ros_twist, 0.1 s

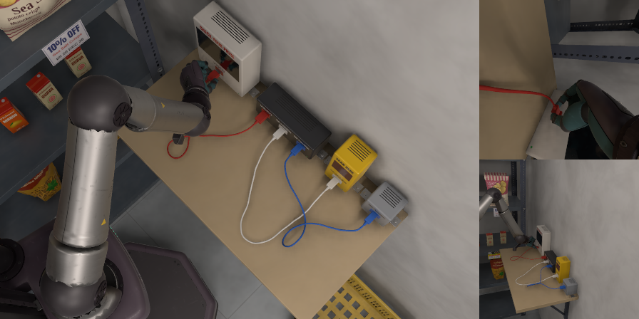R 562 331 45, 75 13 -65, -17 98 0, 6, tips 16 32 124, 16 62 125, 7 45 63, -10 43 56, -22 42 51. Camera 269 -247 1275, 18 27 -95, 83 -56 0

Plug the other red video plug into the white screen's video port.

twist: {linear: {x: 0.008, y: 0.001, z: 0.003}, angular: {x: 0.00, y: 0.00, z: 0.00}}
gripper: {position: 0.000}
thumb: {thumb_x: 0.000, thumb_y: 0.000, thumb_z: 0.000}
index: {index_x: 0.000, index_y: 0.000, index_z: 0.000}
middle: {middle_x: 0.000, middle_y: 0.000, middle_z: 0.000}
ring: {ring_x: 0.000, ring_y: 0.000, ring_z: 0.000}
little: {little_x: 0.000, little_y: 0.000, little_z: 0.000}
